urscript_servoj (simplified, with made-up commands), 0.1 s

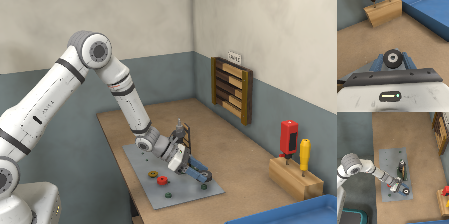R joints -35 46 112 -112 44 -25, 636 232 883, 79 -23 -57, -28 -96 0, 55. Torso joints 519. Base. Camera 424 -828 1520, 9 93 -35, 99 -12 -5
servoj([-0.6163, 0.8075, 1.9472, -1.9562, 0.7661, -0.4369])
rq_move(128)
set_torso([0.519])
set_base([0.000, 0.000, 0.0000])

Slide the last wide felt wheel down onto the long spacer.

servoj([-0.6286, 0.7000, 1.9580, -1.8451, 0.7396, -0.5737])
rq_move(151)
